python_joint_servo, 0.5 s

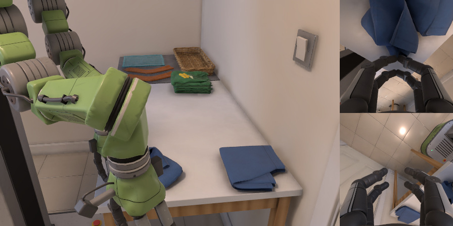R joints 52 0 46 61 135 134 -45, 375 -542 932, 7 5 -100, -57 82 0, 36, tips 19 -26 147, 18 26 147, -18 26 146, -18 -26 147. L joints -64 18 19 51 147 106 -27, 294 -241 819, 0 0 -100, 55 -84 0, 0, tips 19 8 144, 18 -6 142, -18 -5 142, -18 5 142. Torso joints 805. Base. Camera 383 -891 1336, 10 89 -45, 99 -12 -1
right.servo_j([0.908, -0.004, 0.806, 1.057, 2.360, 2.343, -0.786])
right.gripper.move(0.036)
right.move_thumb(0.019, -0.026, 0.147)
right.move_index(0.018, 0.026, 0.147)
right.move_middle(-0.018, 0.026, 0.146)
right.move_ring(-0.018, -0.026, 0.147)
left.servo_j([-1.114, 0.309, 0.336, 0.891, 2.558, 1.855, -0.467])
left.gripper.move(0.000)
left.move_thumb(0.019, 0.008, 0.144)
left.move_index(0.018, -0.006, 0.142)
left.move_middle(-0.018, -0.005, 0.142)
left.move_ring(-0.018, 0.005, 0.142)
torso.move(0.805)
base.move(0.000, 0.000, 0.000)

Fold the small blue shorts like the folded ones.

right.servo_j([0.856, -0.088, 0.839, 1.119, 2.323, 2.370, -0.751])
right.move_thumb(0.018, -0.026, 0.147)
right.move_middle(-0.018, 0.027, 0.146)
right.move_ring(-0.018, -0.027, 0.147)
left.servo_j([-1.102, 0.087, 0.474, 1.080, 2.480, 2.009, -0.558])
left.move_thumb(0.019, -0.014, 0.130)
left.move_index(0.018, 0.025, 0.122)
left.move_middle(-0.018, 0.025, 0.122)
left.move_ring(-0.018, -0.025, 0.122)
